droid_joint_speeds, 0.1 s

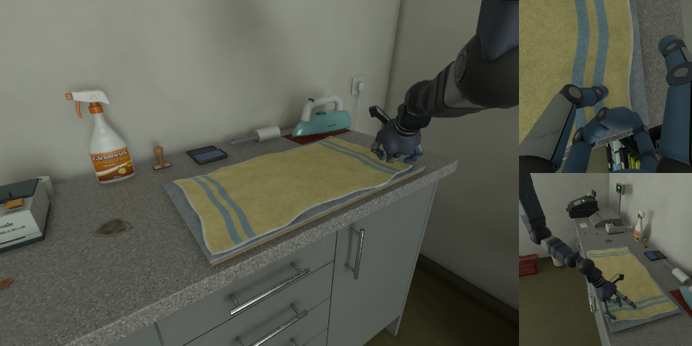R joints 30 4 76 -9 -41 96, 425 -200 956, 59 -21 -78, -43 -90 -9, 49, tips 0 -6 145, 86 0 147, 0 59 147, 21 0 94. Torso joints 641. Base. Camera -193 299 1267, 88 -18 -43, -22 -97 -5

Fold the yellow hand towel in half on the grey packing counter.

[-0.02, 0.02, -0.09, 0.03, 0.07, -0.01, 0.67, 0.000, 0.000, 0.000, 0.000, 0.000, 0.000, 0.000, 0.000, 0.000, 0.000, 0.000, 0.000, 0.000, 0.000, 0.000, 0.00]
